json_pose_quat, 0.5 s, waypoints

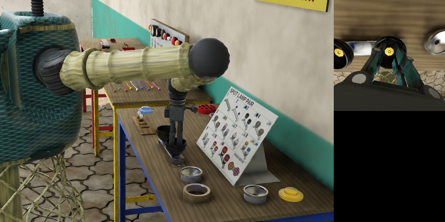R 523 -214 98, 1 1 -100, -53 -85 -1, 29. Base. Camera -313 -1633 751, 46 83 -31, 88 -48 3
{"arm": {"position": [0.523, -0.214, 0.098], "rotation": [0.007, -0.962, 0.273, -0.003], "gripper": 0.029}, "base": [0.000, 0.000, 0.000]}

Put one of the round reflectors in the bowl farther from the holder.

{"arm": {"position": [0.523, -0.215, 0.129], "rotation": [0.006, -0.962, 0.273, -0.002]}}
